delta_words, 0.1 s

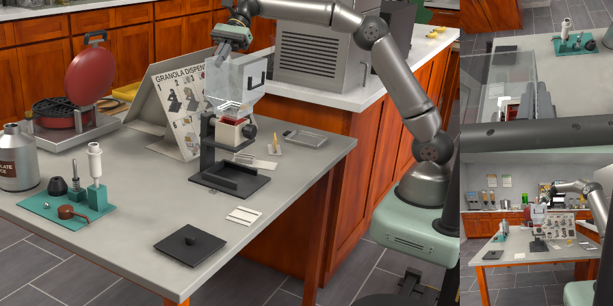R -24 346 1414, -41 65 -64, -84 0 54, 3. Base. Camera 709, 2 41 91, 100 -4 0

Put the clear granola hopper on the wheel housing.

R left 3 down 16 away 3 tipright 1 close 2 B500500500
